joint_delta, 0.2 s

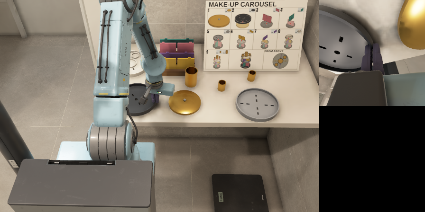R joints 1 45 -17 129 51 16 -59, 437 -97 26, -1 0 -100, -20 -98 0, 3. Torso joints 533. Camera -460 -169 996, 66 4 -75, 3 -100 -3

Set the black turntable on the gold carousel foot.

R475479439495463559492497
